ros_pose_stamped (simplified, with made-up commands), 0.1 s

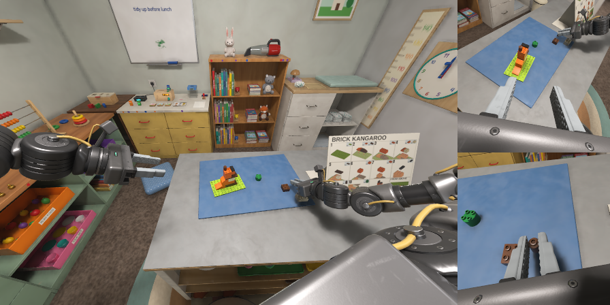R 443 -513 836, 82 -5 -58, -6 -100 0, 14. L 502 34 1095, 12 -81 -57, -99 -16 1, 50. Base. Camera 128 -34 1413, 71 -30 -64, -39 -92 0
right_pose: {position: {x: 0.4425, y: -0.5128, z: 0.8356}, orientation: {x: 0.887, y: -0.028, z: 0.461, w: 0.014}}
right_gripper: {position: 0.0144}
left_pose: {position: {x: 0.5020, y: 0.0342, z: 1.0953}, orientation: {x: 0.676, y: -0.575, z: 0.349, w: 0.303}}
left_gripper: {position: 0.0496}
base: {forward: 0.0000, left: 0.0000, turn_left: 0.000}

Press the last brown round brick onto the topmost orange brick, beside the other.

right_pose: {position: {x: 0.4580, y: -0.4752, z: 0.8616}, orientation: {x: 0.887, y: -0.027, z: 0.460, w: 0.014}}
right_gripper: {position: 0.0064}
left_pose: {position: {x: 0.5022, y: 0.0347, z: 1.0951}, orientation: {x: 0.676, y: -0.574, z: 0.349, w: 0.303}}
base: {forward: -0.0001, left: 0.0000, turn_left: 0.000}
